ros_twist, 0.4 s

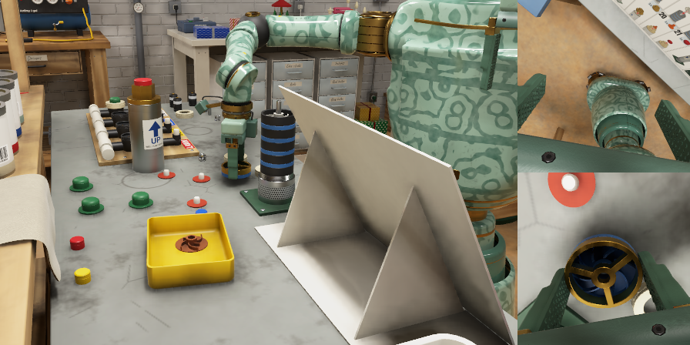R 480 -362 32, 0 -1 -100, -84 -54 0, 67. L 526 220 305, 0 0 -100, 0 -100 0, 110. Base. Camera 1263 372 430, -71 -61 -36, -65 76 1

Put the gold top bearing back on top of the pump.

right_twist: {linear: {x: 0.002, y: 0.004, z: 0.092}, angular: {x: 0.00, y: 0.00, z: 0.00}}
right_gripper: {position: 0.057}
left_twist: {linear: {x: 0.000, y: 0.000, z: 0.000}, angular: {x: 0.00, y: 0.00, z: 0.00}}
left_gripper: {position: 0.110}
cmd_vel: {linear: {x: 0.000, y: 0.000}, angular: {z: 0.000}}
